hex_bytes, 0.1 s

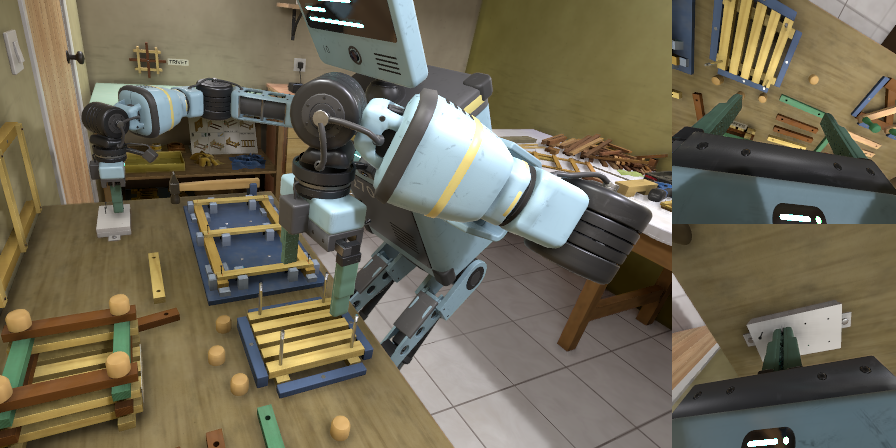R -475 467 898, 0 100 0, 41 0 -91, 3. L 3 296 428, 0 100 0, 56 0 -83, 110. Base. Camera 505, 5 45 89, 99 -11 0

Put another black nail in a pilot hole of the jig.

811803796800800800FED800800800800800800000800800800
